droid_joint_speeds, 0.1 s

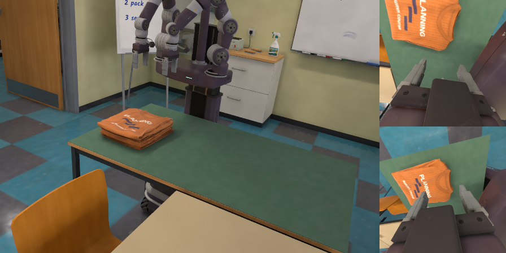R joints -1 -14 25 131 0 40 85, 279 -186 355, -1 0 -100, -99 -11 1, 80. L joints -40 -11 31 117 0 43 -44, 265 15 360, 0 0 -100, -99 -11 0, 80. Torso joints 780. Base. Camera 1642 1071 820, -77 -49 -41, -58 81 10

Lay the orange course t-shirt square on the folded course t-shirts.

done
